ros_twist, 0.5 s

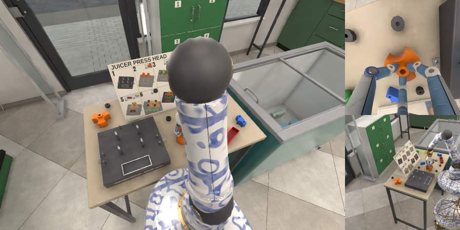R 380 -74 55, 0 1 -100, 70 71 0, 20, tips 0 -17 146, 16 9 146, -16 10 146. Base. Head -21 51. Camera 11 124 692, 59 -22 -78, -35 -94 0

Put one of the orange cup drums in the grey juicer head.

twist: {linear: {x: 0.011, y: 0.051, z: 0.100}, angular: {x: 0.00, y: 0.00, z: -0.03}}
gripper: {position: 0.005}
thumb: {thumb_x: 0.000, thumb_y: 0.000, thumb_z: 0.000}
index: {index_x: 0.000, index_y: 0.000, index_z: 0.000}
middle: {middle_x: 0.000, middle_y: 0.000, middle_z: 0.000}
cmd_vel: {linear: {x: 0.000, y: 0.000}, angular: {z: 0.000}}
head: {pan: 0.00, tilt: 0.00}
